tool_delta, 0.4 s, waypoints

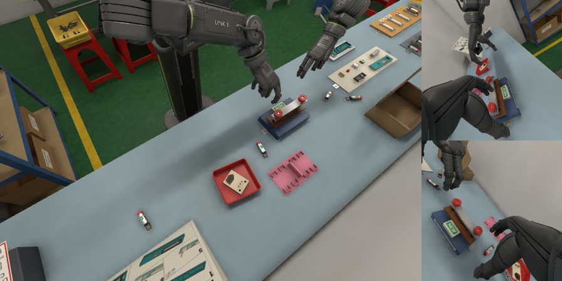R 172 502 435, 0 100 0, 75 0 -66, 70, tips 12 -3 104, 20 80 105, 5 80 105, -8 34 56, -18 33 50. L 337 502 548, 0 100 0, 64 0 77, 70, tips 13 2 104, 20 -80 105, 5 -81 105, -8 -34 55, -18 -32 50. Base. Camera 675, -1 89 46, 100 1 0

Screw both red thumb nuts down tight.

done
